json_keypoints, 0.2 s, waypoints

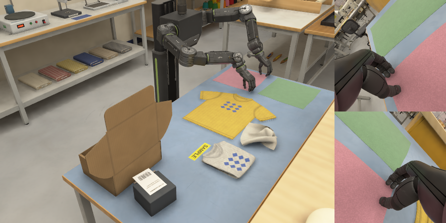R 634 -99 13, 0 0 -100, 100 0 0, 27, tips 13 19 105, 18 59 105, 3 59 105, -10 59 102, -23 61 92. L 626 131 13, 0 0 -100, -100 0 0, 26, tips 12 -20 105, 18 -59 105, 3 -59 105, -10 -59 102, -23 -60 92. Base. Camera 1295 -1592 882, -56 63 -55, 76 64 -4
{"right": {"points": [633.3, -99.5, 132.7, 610.2, -99.4, 12.7, 657.2, -99.4, 12.8], "thumb": [12.6, 19.3, 104.7], "index": [17.6, 58.7, 105.3], "middle": [3.4, 59.1, 105.0], "ring": [-10.4, 59.1, 102.4], "little": [-23.1, 60.5, 91.9]}, "left": {"points": [626.4, 130.8, 132.8, 603.2, 130.9, 12.8, 649.3, 130.9, 12.8], "thumb": [12.4, -20.1, 104.7], "index": [17.6, -58.9, 105.0], "middle": [3.4, -58.6, 105.3], "ring": [-10.4, -59.0, 102.3], "little": [-23.4, -60.4, 91.8]}, "base": [0.0, 0.0, 0.000]}

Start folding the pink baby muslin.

{"right": {"points": [626.7, -100.4, 130.7, 610.1, -100.2, 10.8, 643.0, -100.2, 10.7], "thumb": [12.7, 27.0, 104.6], "index": [17.6, 50.8, 105.3], "middle": [3.5, 52.8, 105.0], "ring": [-10.4, 50.7, 102.3], "little": [-23.1, 52.6, 91.9]}, "left": {"points": [620.7, 131.3, 130.8, 604.7, 131.4, 10.8, 636.4, 131.4, 10.8], "thumb": [12.3, -28.2, 104.7], "index": [17.6, -52.5, 105.0], "middle": [3.4, -50.8, 105.3], "ring": [-10.4, -51.0, 102.3], "little": [-23.4, -52.5, 91.8]}, "base": [0.0, 0.4, 0.000]}
